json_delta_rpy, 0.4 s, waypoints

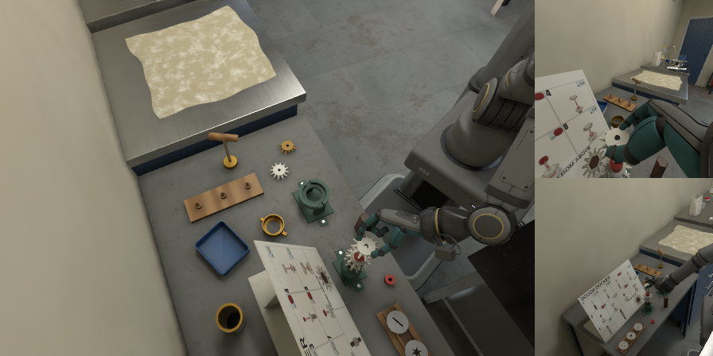R 481 -21 214, 65 -9 -76, -14 -99 0, 18, tips 13 17 105, 13 59 106, 5 38 54. Camera 741 7 888, -29 -37 -88, -72 70 -5

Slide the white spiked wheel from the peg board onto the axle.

{"arm": {"position": {"x": 0.4, "y": -0.9, "z": -23.0}, "grip": 0.04, "thumb": {"thumb_x": 0.7, "thumb_y": 9.3, "thumb_z": -1.4}, "index": {"index_x": 1.1, "index_y": -8.8, "index_z": -1.9}, "middle": {"middle_x": 0.0, "middle_y": 0.0, "middle_z": -0.1}}}
